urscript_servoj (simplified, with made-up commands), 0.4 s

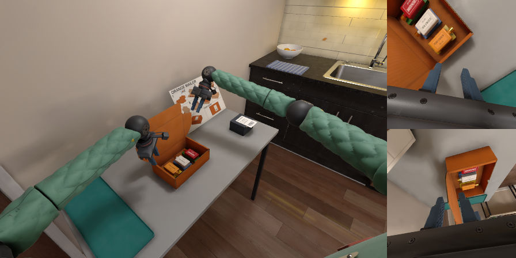R joints 79 18 -65 51 106 -94 -80, 1000 -52 227, -25 56 -79, -92 -40 1, 29. L joints 87 55 -88 108 -90 77 -70, 773 252 186, 10 -20 -97, -83 52 -19, 39. Torso joints 669. Base. Camera 130 330 816, 73 -31 -61, -41 -91 -4
right: servoj([1.3829, 0.3163, -1.1420, 0.8889, 1.8513, -1.6439, -1.4009])
right: rq_move(188)
left: servoj([1.5187, 0.9680, -1.5426, 1.8927, -1.5765, 1.3396, -1.2225])
left: rq_move(165)
set_torso([0.669])
set_base([0.000, 0.000, 0.0000])

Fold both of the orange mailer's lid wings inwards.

right: servoj([1.3826, 0.3115, -1.1426, 0.8720, 1.8512, -1.6461, -1.4127])
left: servoj([1.5188, 1.0918, -1.4773, 1.8646, -1.4514, 1.2252, -0.7793])
left: rq_move(179)
set_base([0.000, 0.000, -0.0012])
